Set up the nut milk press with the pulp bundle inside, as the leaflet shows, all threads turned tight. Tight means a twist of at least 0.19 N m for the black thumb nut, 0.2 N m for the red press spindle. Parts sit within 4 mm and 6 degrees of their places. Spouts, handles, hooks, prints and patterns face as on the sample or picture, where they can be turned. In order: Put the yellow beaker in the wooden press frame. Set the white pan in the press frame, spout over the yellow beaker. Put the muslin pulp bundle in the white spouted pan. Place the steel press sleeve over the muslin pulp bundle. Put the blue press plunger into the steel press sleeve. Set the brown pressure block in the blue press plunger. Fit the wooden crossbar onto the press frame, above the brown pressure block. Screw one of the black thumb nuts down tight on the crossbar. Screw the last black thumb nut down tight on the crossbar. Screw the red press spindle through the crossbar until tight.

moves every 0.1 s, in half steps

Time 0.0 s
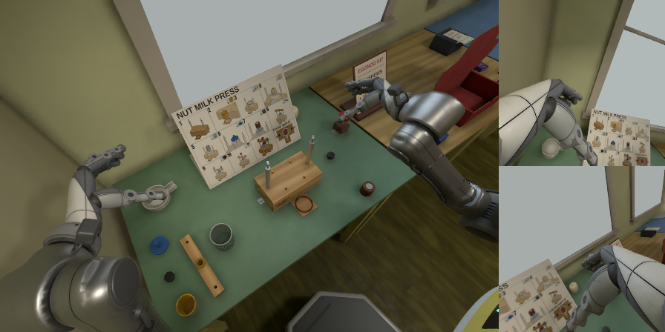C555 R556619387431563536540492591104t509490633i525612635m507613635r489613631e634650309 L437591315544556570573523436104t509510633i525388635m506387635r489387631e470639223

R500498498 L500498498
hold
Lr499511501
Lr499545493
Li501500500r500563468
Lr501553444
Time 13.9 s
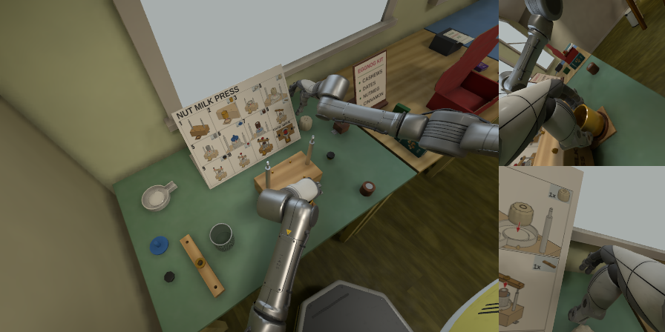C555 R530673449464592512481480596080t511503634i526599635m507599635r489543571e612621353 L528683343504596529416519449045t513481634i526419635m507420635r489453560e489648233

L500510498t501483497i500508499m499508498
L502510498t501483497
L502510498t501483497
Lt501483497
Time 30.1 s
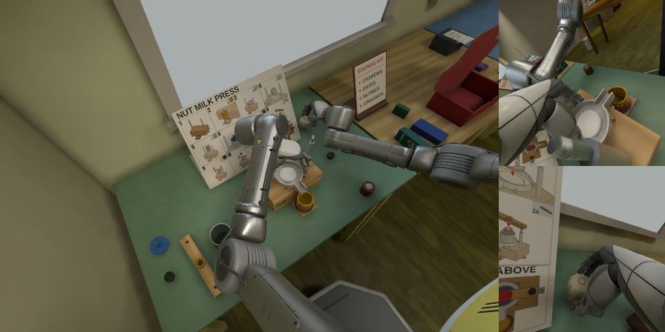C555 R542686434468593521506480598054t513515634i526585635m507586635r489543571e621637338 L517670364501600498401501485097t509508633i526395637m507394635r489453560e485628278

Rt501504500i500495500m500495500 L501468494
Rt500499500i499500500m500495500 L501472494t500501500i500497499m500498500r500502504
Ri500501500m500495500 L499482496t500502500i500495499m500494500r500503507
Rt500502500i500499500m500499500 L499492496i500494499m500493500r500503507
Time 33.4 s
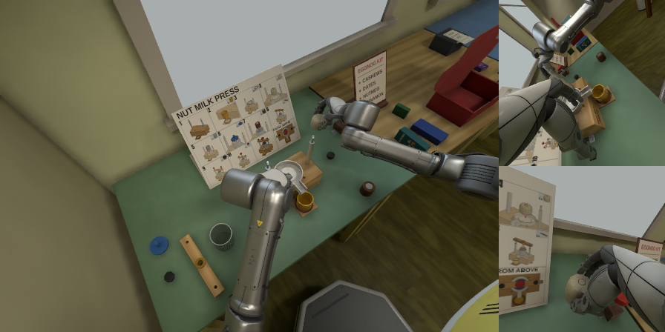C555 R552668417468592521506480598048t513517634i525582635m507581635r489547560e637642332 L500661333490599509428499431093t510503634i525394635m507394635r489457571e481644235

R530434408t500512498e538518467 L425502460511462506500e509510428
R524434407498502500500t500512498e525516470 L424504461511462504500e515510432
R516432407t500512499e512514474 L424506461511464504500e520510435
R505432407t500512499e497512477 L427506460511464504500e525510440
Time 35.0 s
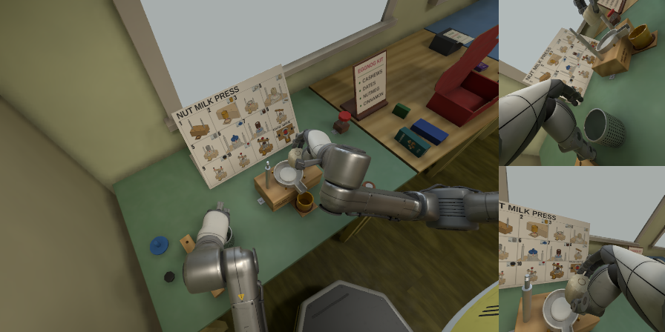C555 R520648361470593522509480598048t513517634i526582636m507581635r489547560e611647315 L461670314476595520485516403094t510504634i525394635m507394635r489457571e498650203

R468578516t499512498e501504494
R483566513t499512498e507504495
R494552507t499512498e509504496
R500532502t499512498
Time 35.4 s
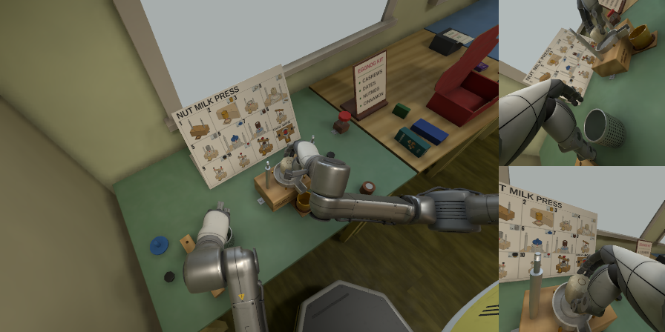C555 R516661363469593522509480598048t513517634i526582636m507581635r489547560e612648313 L461670314476595520485516403094t510504634i525394635m507394635r489457571e498650203

R502514500t499512498
Rt499512498
Rt499512498
Rt499512498
R504498499t499512498
Rt499512499
Rt499512499
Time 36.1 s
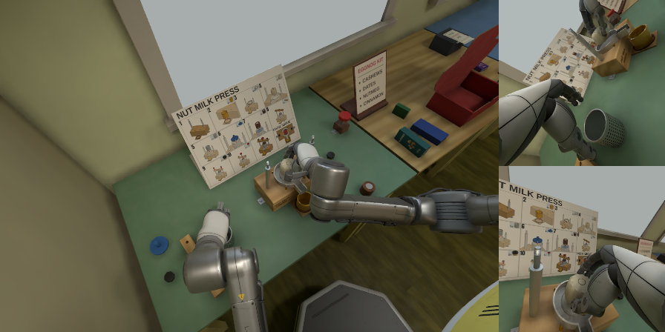C555 R516662363469593522509480598048t513517634i526582636m507581635r489547560e612649313 L461670314476595520485516403094t510504634i525394635m507394635r489457571e498650203

Rt499512498
R504498501t499512498 L504498501
Rt499512498
Rt499512498
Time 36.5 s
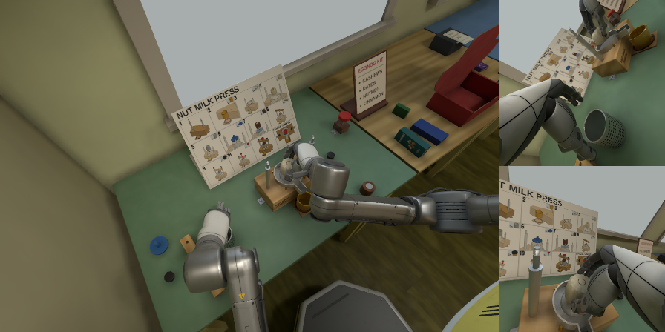C555 R517662364469593522509480598048t513517634i526582636m507581635r489547560e613649313 L461670314476595520485516403094t510504634i525394635m507394635r489457571e498650203

Rt499512498
Rt499512498
R504498499t499512498
R506500499502500498500t499512498i500495499
R506502499t499512498
R504506501500500498500t499512498
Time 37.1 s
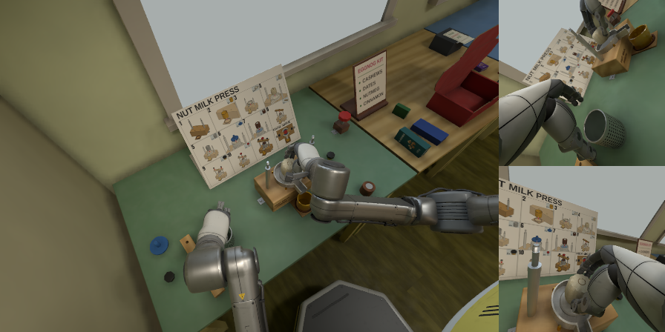C555 R517663364470593523509479597048t513517634i526582635m507581635r489547560e613649313 L461670314476595520485516403094t510504634i525394635m507394635r489457571e498650203

R504508501t499512498
R502510498t499512499
R502510498t499512499
R502510498t499512499
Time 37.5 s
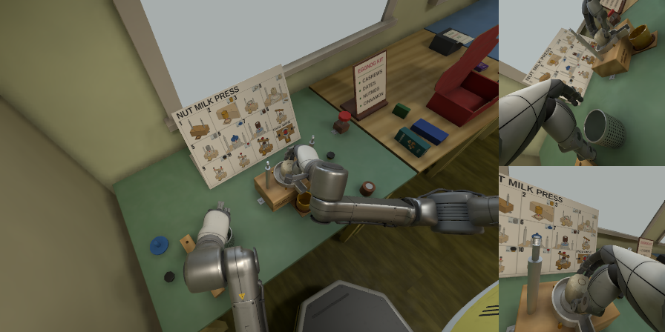C555 R517665364470593522509479597048t513517634i526582635m507581635r489547560e613649312 L461670314476595520485516403094t510504634i525394635m507394635r489457571e498650203

R504508499t499512498
R504506499t499512498
Rt499512498
Rt499512498
Rt499511499
Rt499509499m500496499 Lt500499500i500503500m500501500
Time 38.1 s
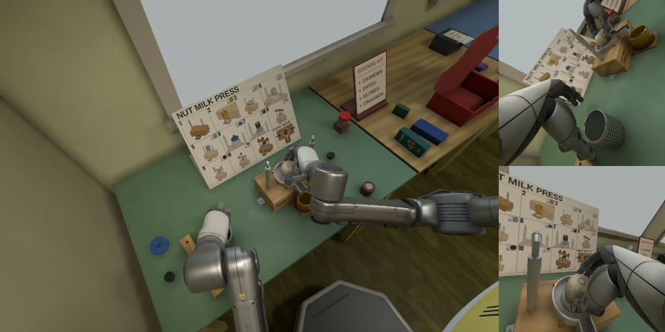C555 R517666364470593522509479597048t513518634i526582635m507582635r489547560e614649312 L461670314476595520485516403094t510504634i525394635m507394635r489457571e498650203

Rt500503500i500498500m500498500 L502508498t501496500i500506500m500505500
R502502498t500500499i500501500m500501500 L502522498502500502500i500506500
Rt500499500 L502532498t501496500i500506500m500505500
Ri500501500m500501500 L502536498t501496500i500506500m500505500
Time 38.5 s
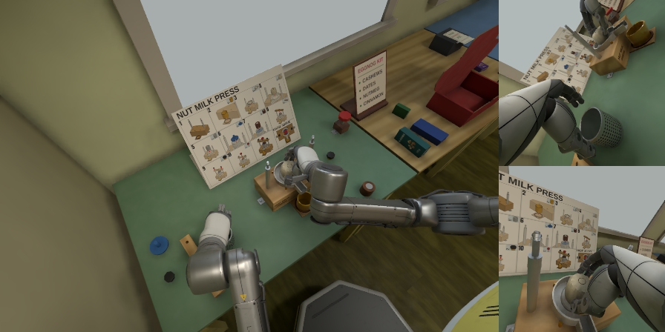C555 R517666364470593522509479597051t513517633i527584635m507583636r489547560e614649312 L461674314476595520484517403083t510499634i525401635m507399635r489457571e500650202

Rt500499500 L502534498t501495500i500506500m500505500
Rt500498500i500502500m500502500 L502530500t501496500i500506500m500505500
R502484500t499494500i500507500m500508500r500499503 L504518501t501495500i500506500m500505500
R502466500t499492500i499509500m500509500r500498506 L504508499t501495500i500506500m500505500
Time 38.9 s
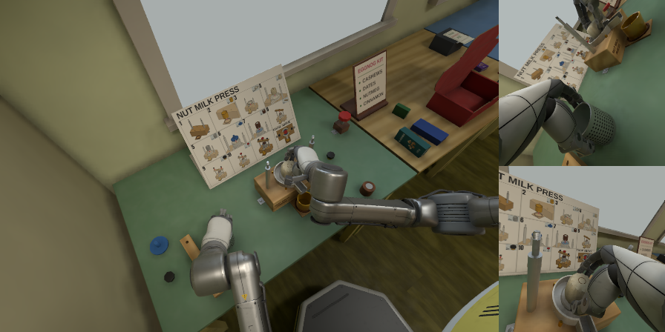C555 R517666364470593522509479597057t513514634i527587635m507586636r489546561e614649312 L461681314476595520484517403071t511494634i525409635m507405635r489457571e502651202

R502452498t499495500i499506500r500497507e489492514 Lt501495500i500506500m500505500
R502452498m500502500r500498507 Lt500500501i500505500m500505500
R502466498 Lt500501500i500500501m500505500
R502484498r500500503 Li500499500m500505500
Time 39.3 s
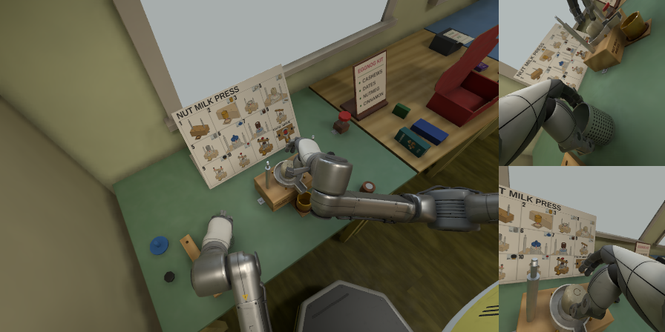C555 R517657364470593522509479597068t512509634i526593635m507593636r489543570e611648314 L461681314476595520484517403065t511493634i526412635m507411635r489457571e502651201

R502494498 Lt500501500i500499500m500505500
Rr500500501 Lt500494500i500504499m500503499r500500499
Lt501485500i499508500m500505499r500500497
Lt501477498i499511499m500508498
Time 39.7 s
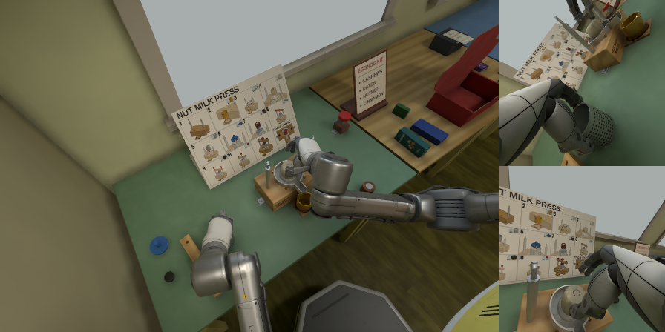C555 R517656364470593522509479597068t512509634i526593635m507593636r489543571e611648314 L461681314476595520484517403063t511493634i525413635m507413635r489457570e502651201

Lt501479498i499509499r500500497
Lt501478498i499512499m500511498r500500497
Lt501479498r500500497
Lt501479498r500500497
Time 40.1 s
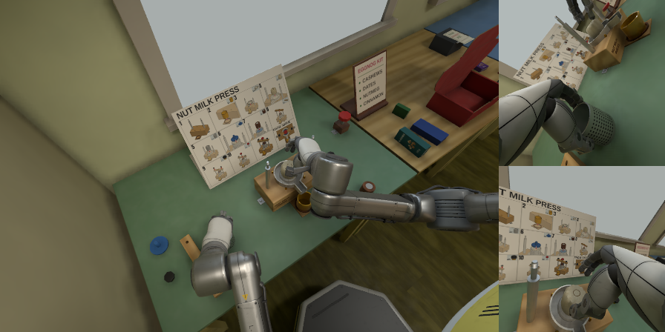C555 R517656364470593522509479597068t512509634i526593635m507593636r489543571e611648314 L461681314476595520484517403061t512491634i526414636m507413635r489457566e502651202

Lt501479498r500499497
R515498487500502500500 Lt501479498r500499497
R527498467498504500500 Lt501479498r500499497
R531494439498506498500 L504480499t501478498r500499498
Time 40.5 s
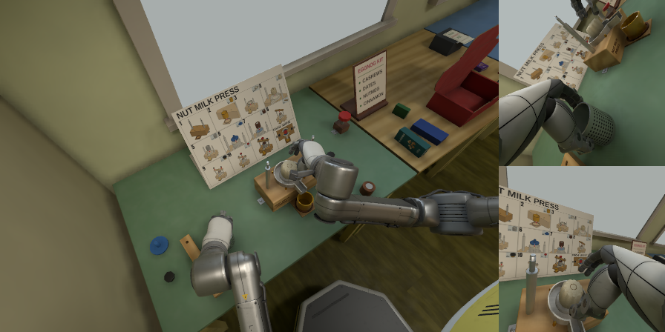C555 R521656359471593522510480597068t512509634i526593635m507593636r489543571e613649312 L461681314476595520484517403061t512491634i526414636m507414635r489456562e502651201

R530490416498506498500e503514458 L508460502t501478498r500499498
R545492411497508497500e516516454 L530446514t501478498r500498499
R567498424497508497500e534520454 L557442529500502500500t501478498
R592508460495508497500e558520465 L580442537500504500500t501478498
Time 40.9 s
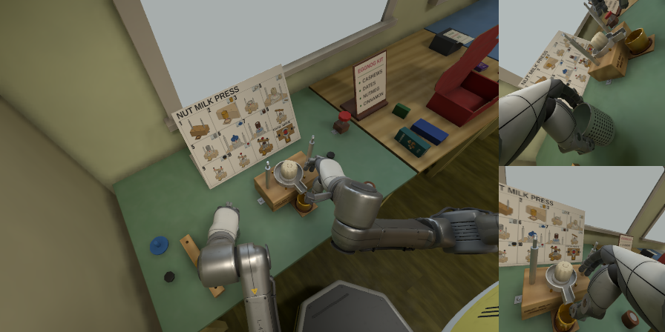C555 R531655343473594522515481597068t512509634i526593635m507593636r489543571e617653302 L469670318476595520484517403061t512492634i526414636m507414635r489454561e502652205

R607520498495508495500e579516482 L592446538500504500500t501478498
R612526524495510495500e588510492 L596448539500504500500t501478498
R609526535497510495500e590504499 L594452538500504500500t501478498
R605526536e596500500 L592452540500504500500t501478498
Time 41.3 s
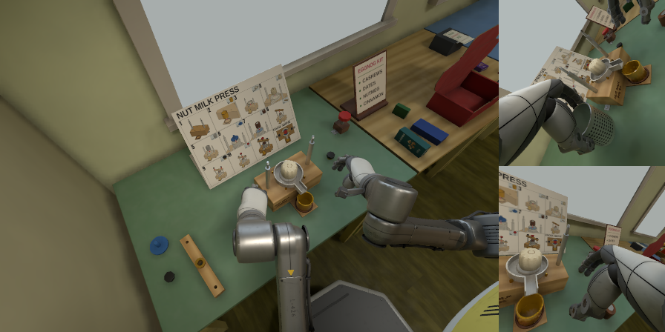C555 R554661348477595521521484597068t512509634i526593635m507593636r489543571e635655299 L488660326476595521481517403061t512492634i526414636m507414635r489454561e509655216

R605526536e604494500 L591450542500504500500t501478498e504504560
R607526535500502498500e611486497 L587450551500504500500t501478498e474494566
R606526531e612480491 L580450558500504500500t501478498e465490576
R596530518e604478483 L571452568500506498500t501478498e468486591
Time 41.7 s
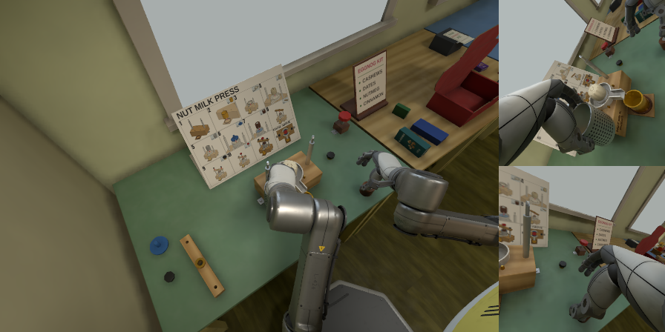C555 R576667355478595521521484596068t512509634i526593635m507593636r489543571e658653298 L506650338476595522478516404061t512492634i526414636m507414635r489454561e508655230

R581534505e591478476 L564454575t501478498e464478601
R552540495500500500500e562482476 L552460585500504500500t501478498e452466602
R524540493e532490482 L538468590500504500500t501478498e462464600
R505530495 L523484585502504498500t501478498e477470581
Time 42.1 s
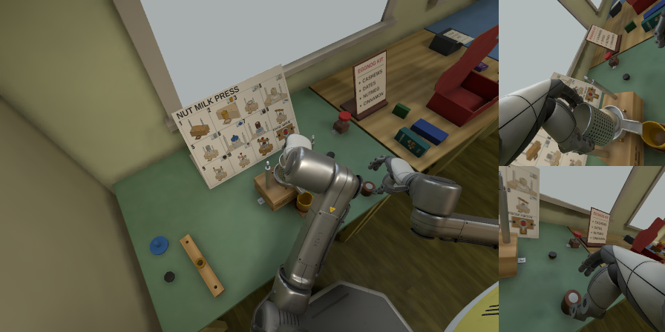C555 R585675355478595520521484596068t512509634i526593635m507593636r489543571e673649294 L516643356477595522476516404061t512492634i526414636m507414635r489454561e500649251

R500514498 L511504572t501478498e471472557
L503522542t501478498e475482521
L499534514t501478498
L499528496t501478498
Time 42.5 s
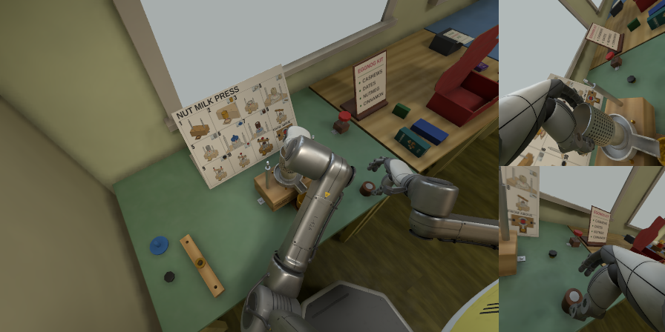C555 R585676355478595521521484596068t512509634i526593635m507593636r489543571e673649293 L517649364477595522475516405061t512492634i526414636m507414635r489454561e496645258

L499514494t501478498
Lt501478498
Lt501478498
Lt501478498i499511498
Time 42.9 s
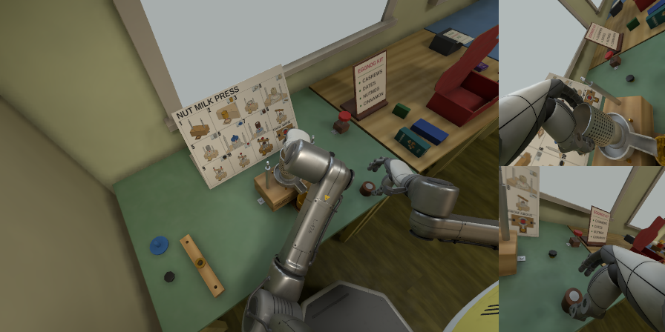C555 R585676355478595521521484596068t512509634i526593635m507593636r489543571e673649293 L517650364478595523475517405061t512492634i526414636m507414635r489454561e497646256

Lt501478498
Lt501478498
Lt501478498
R499498496 L499496496t501478498
R497498495 L497496495t501478498
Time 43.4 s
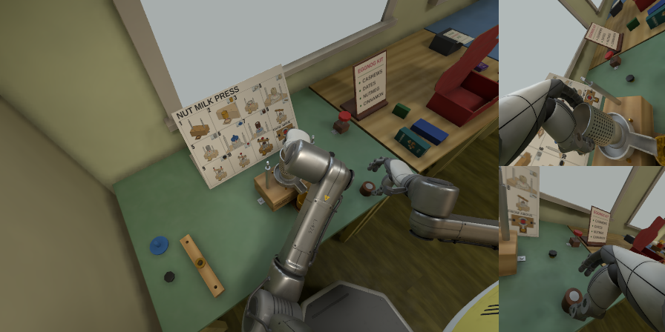C555 R585676355478595521521484596068t512509634i526593635m507593636r489543571e673649293 L517650364478595523475517405061t512492634i526414635m507414635r489454561e497646256

Lt501478498
Lt501478498
Lt501478498
Lt501478498
L500498498498500500500t501478498
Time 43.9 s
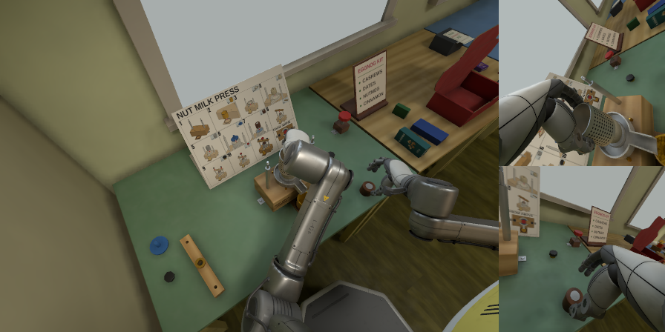C555 R585676354478595521521484596068t512509634i526593635m507593636r489543571e673649293 L517650364478595523475517405061t512492634i526414635m507414635r489454561e496646256

L500498498498500498500t501478498
L500500498498500498500t501478498
L500504498t501478498
L500508498t501478498
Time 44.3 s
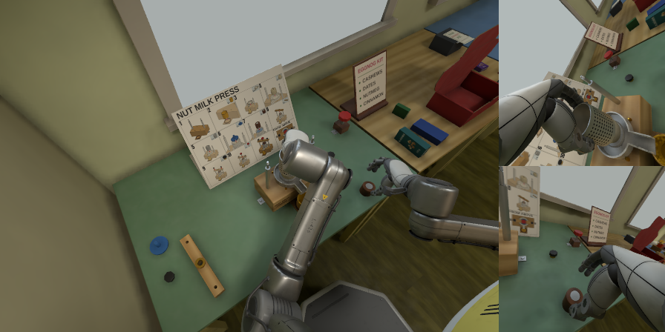C555 R585676354478595521521484596068t512509634i526593635m507593636r489543571e673649293 L517651364479595522475516404061t512492634i526414635m507414635r489454561e496646256

L500508498t501478498
L499508496t501478498
L499510496t501478498
L501510496t501478498
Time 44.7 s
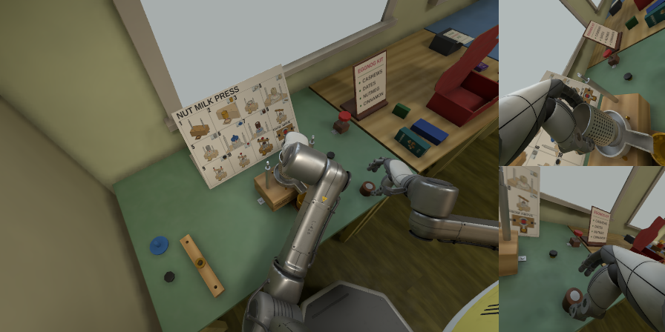C555 R585676354478595521521484596068t512509634i526593635m507593636r489543571e673649293 L516654364479595521475516404061t512492634i526414635m507414635r489454561e497647255

L500508498t501478498
L500506498t501478498
L500508498t501478498
L501508496t501478498
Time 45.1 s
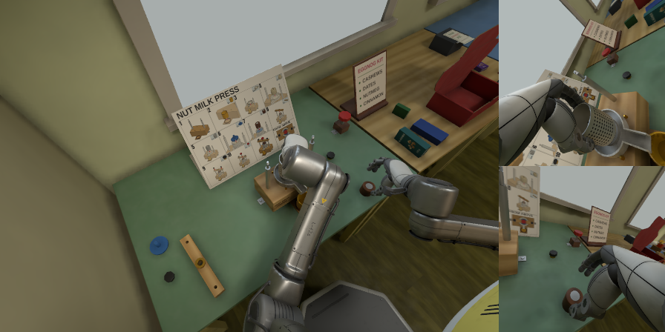C555 R585676354478595521521484596068t512509634i526593635m507593636r489543571e673649293 L516656364479595521475516404061t512492634i526414635m507414635r489454561e497647254

L501508496t501478498
L500508498t501478498
L500508498t501478498
L500508498t501478498
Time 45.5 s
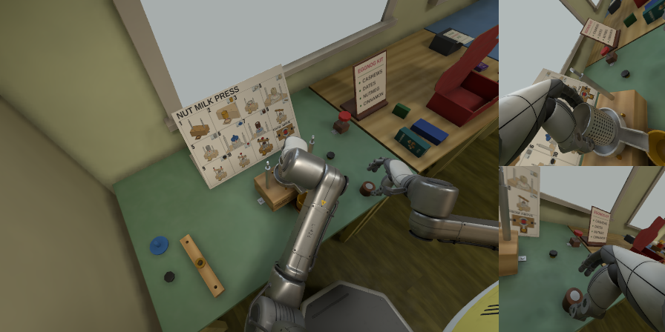C555 R585676354478595521521484596068t512509634i526593635m507593636r489543571e673649293 L517659364479595521475516404061t512492634i526414635m507414635r489454561e498648253

L501508496t501478498
L501508496t501478498
L500508498t501478498
L500510498t501478498
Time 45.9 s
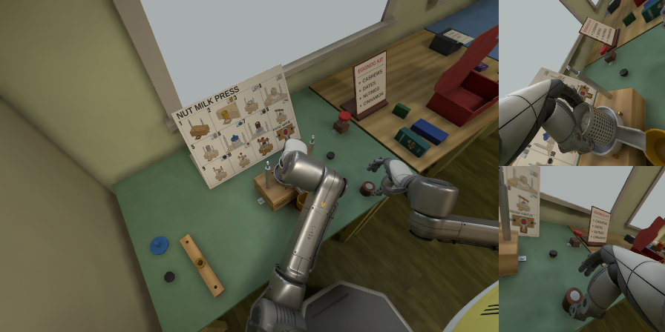C555 R585676354478595521521484596068t512509634i526593635m507593636r489543571e673649293 L517661364479595522475516404061t512492634i526414635m507414635r489454561e498648252

L500508498t501478498
L501504496t501478498
Lt501478498
L500496498t501478498
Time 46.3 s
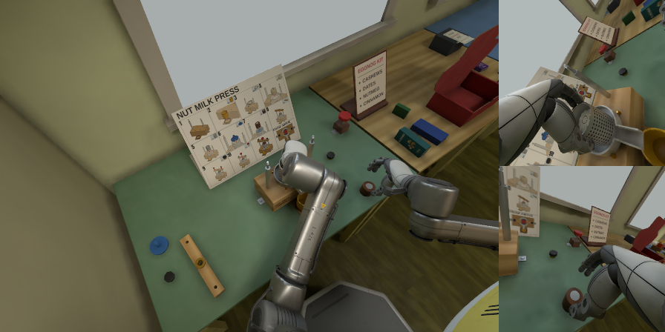C555 R585676354478595521521484596068t512509634i526593635m507593636r489543571e673649293 L517662364479595522475516404061t512492634i526414635m507414635r489454561e498648251

Lt501478498
Lt501478498
Lt501478498
Lt501478498
Lt501478498
Lt501479498m499510498
L500500498t500490500i500505500m500505499
Lt500501500i500499500m501500500
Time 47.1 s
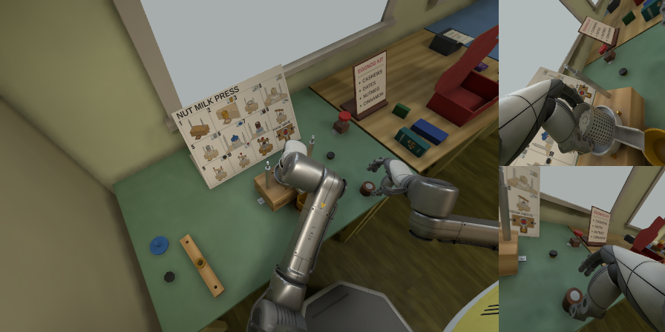C555 R585676354478595521521484596068t512509634i526593635m507593636r489543571e673649293 L517662364479595522475516404062t512492634i526414635m507414635r489454561e498648251

Lm500499500
Li500499500m500499500
L498500498t500499500i500499500m500499500
Lt500501500i500498500m500498500
L498488498t499505500i500494500m500494500r500501501
L500470498t499508500i500489500m500489500r500502505
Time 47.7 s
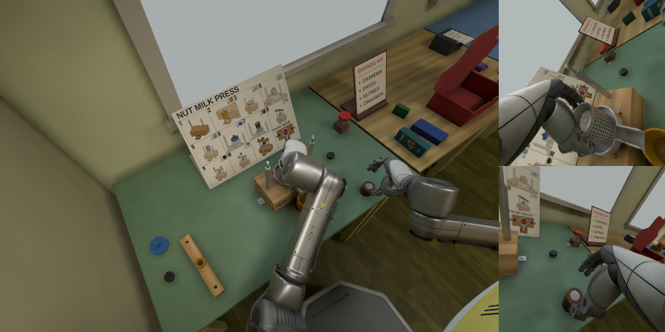C555 R585676354478595521521484596068t512509634i526593635m507593636r489543571e673649293 L517661364479595522475516404072t511496634i526408635m507408635r489454561e498648251

L500454498i500489500m500489500r500503507
L500450498t500502500r500502507
L500460498t500499500r500501505
L500478498t500498500r500500503
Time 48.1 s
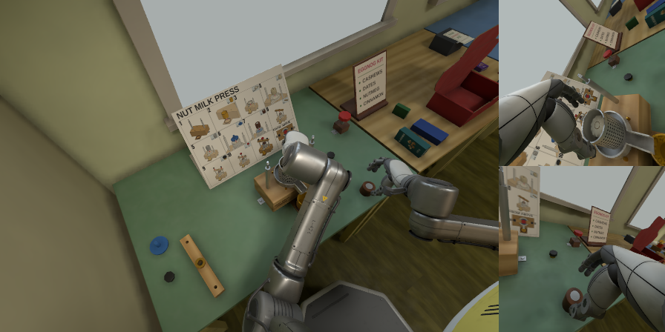C555 R585676354478595521521484596068t512509634i526593635m507593636r489543571e673649293 L517652364479595522475516404085t510500634i526399635m507399635r489457570e497646255

Lt500498500r500500502
L498496498
hold
hold
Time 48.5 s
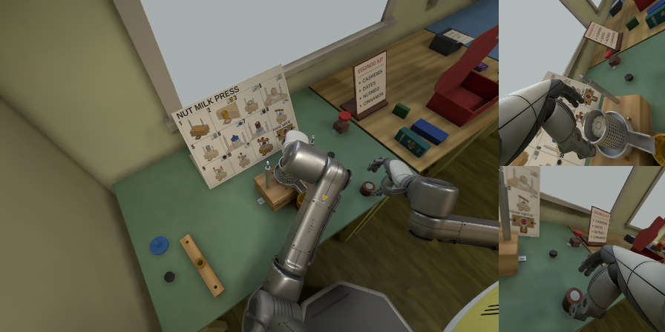C555 R585676354478595521521484596068t512509634i526593635m507593636r489543571e673649293 L517652364479595522475516404084t510499634i526399635m507399635r489457571e497646256

L497500495
L483498486500494498500t501496500i500504500m500504500
L467494475503488497500t501493500i500507500m500507500
L449482461503480497500t502490500i500510500m500510500
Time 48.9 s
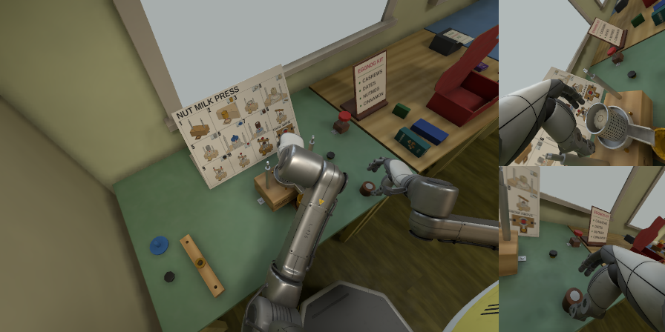C555 R585676355478595521521484596068t512509634i526593635m507593636r489543571e673649293 L512651361479595521481517403073t511494634i526405635m507404635r489457571e496647253

L439466448505476495500t502490500i500511500m500511500
L431456440505472495500t502489500i500511500m500511500
L425458439505470495500t502489500i500511500m500511500
L416480445505468495500t500499500i499501500m500501500
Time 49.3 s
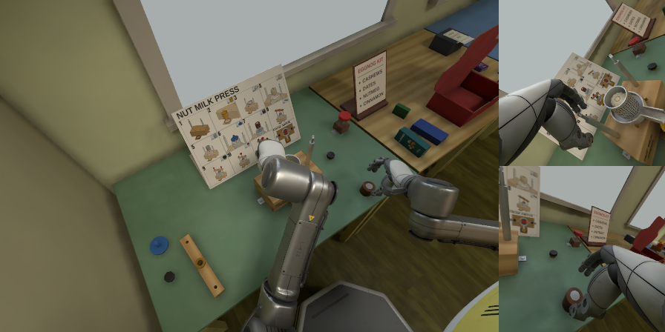C555 R585676354478595521521484596068t512509634i526593635m507593636r489543571e673649293 L497643349479596521502522402046t513481634i526418635m507418635r489457571e494648244

L406504453505468495500t500493499i499504499m499504499r500499499
L402524461505470495500t500501500i500503500m500503500r500500501
L403536465505470495500t500497500m500504500r500500501
L405542468505468495500t500497500i500501500
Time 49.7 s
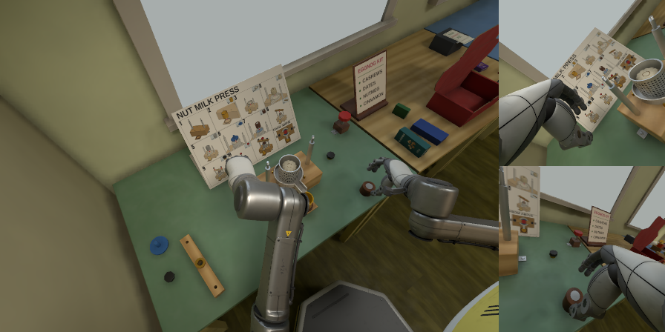C555 R585676354478595521521484596068t512509634i526593635m507593636r489543571e673649293 L476649341479596520525525406042t514479634i526421635m507421635r489457572e494650233

L405542468505468497500t501487498i499505499m500505498r500500497
L407542468505468497500t500499500i499500500m500501500r500500499
L407540466505468497500t500498500i500502500m500502500
L405540464507468495500t499506501i501498501m500498501r500500502
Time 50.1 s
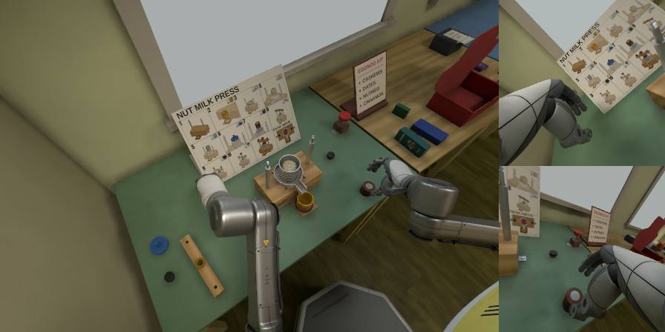C555 R585676354478595521521484596068t512509634i526593635m507593636r489543571e673649293 L456658334478596518546526415035t515474633i525423635m507423635r489457570e496651226

L405536464507468495500
L406534460505468497500
L404532459505468497500m500499500e496498491
L405528457507470497500
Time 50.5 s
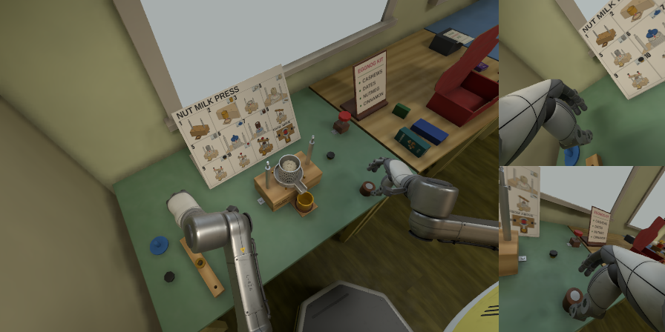C555 R585676354478595521521484596068t512509634i526593635m507593636r489543571e673649293 L436665326478596517565528429040t514478634i526422636m507421635r489457572e496651223

L405526455507470497500
L406524451505472497500
L410520450505476497500
L420516454
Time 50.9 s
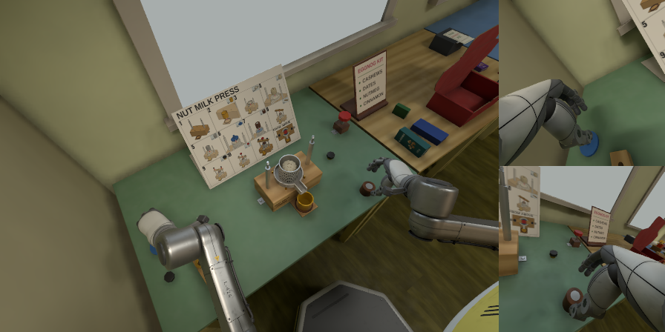C555 R585676354478595521521484596068t512509634i526593635m507593636r489543571e673649293 L416670316478596517578528443040t514478634i526422636m507421635r489457572e494650222

L433516459502494502500
L453522470500498502500
L477526483
L491520492
